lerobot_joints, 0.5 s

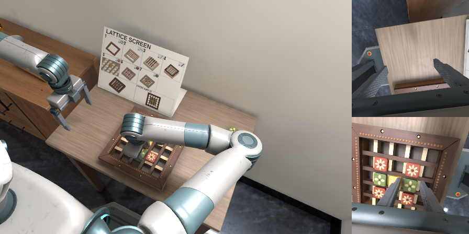R joints 77 26 -90 135 -110 96 18, 418 -65 65, 13 1 -99, -99 -1 -13, 53. L joints 105 51 -109 138 -89 78 -6, 421 230 138, 0 0 -100, 100 -1 0, 128. Torso joints 703. Base. Camera 98 -303 940, 51 18 -84, 41 -91 5
{"right_j1.pos": 76.7, "right_j2.pos": 25.8, "right_j3.pos": -90.3, "right_j4.pos": 135.2, "right_j5.pos": -110.3, "right_j6.pos": 96.1, "right_j7.pos": 17.8, "right_grip.pos": 41, "left_j1.pos": 105.5, "left_j2.pos": 51.3, "left_j3.pos": -108.8, "left_j4.pos": 138.0, "left_j5.pos": -88.8, "left_j6.pos": 78.5, "left_j7.pos": -5.6, "left_grip.pos": 100, "t1.pos": 702.7, "forward.pos": 0.0, "left.pos": 0.0, "turn_left.pos": 0.0}

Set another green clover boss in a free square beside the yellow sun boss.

{"right_j1.pos": 79.3, "right_j2.pos": 49.6, "right_j3.pos": -88.8, "right_j4.pos": 139.7, "right_j5.pos": -104.2, "right_j6.pos": 89.9, "right_j7.pos": -10.8, "right_grip.pos": 41, "left_j1.pos": 105.4, "left_j2.pos": 51.3, "left_j3.pos": -108.8, "left_j4.pos": 138.0, "left_j5.pos": -88.9, "left_j6.pos": 78.5, "left_j7.pos": -5.6, "left_grip.pos": 100, "t1.pos": 703.0, "forward.pos": 0.0, "left.pos": 0.0, "turn_left.pos": 0.0}
